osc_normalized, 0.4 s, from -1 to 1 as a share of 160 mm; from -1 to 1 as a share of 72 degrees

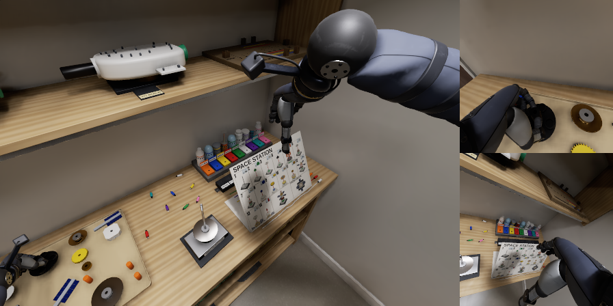R 493 -129 527, 0 0 -100, 100 0 0, 96, tips 15 -12 123, 21 106 124, 4 106 125, -13 107 122, -28 104 102. L 421 660 49, 42 -12 -90, -29 -96 0, 8, tips 18 -30 106, 18 -63 108, 6 -43 69, -10 -40 61, -21 -40 55. Base. Head -2 41. Camera 135 -3 775, 76 -3 -65, -3 -100 0

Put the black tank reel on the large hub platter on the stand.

[0.000, 0.000, 0.000, 0.000, 0.000, 0.000, -1.00, 0.000, 0.000, 0.000, 0.000, 0.000, 0.000, 0.000, 0.000, 0.000, 0.000, 0.000, 0.000, 0.000, 0.000, 0.000, 0.047, -0.363, 0.246, -0.001, 0.000, -0.200, 1.00, 0.000, 0.000, 0.000, 0.000, 0.000, 0.000, 0.000, 0.000, -0.026, 0.001, -0.003, -0.017, -0.004, -0.001, -0.014, 0.000, 0.000, 0.000, 0.000, 0.000]
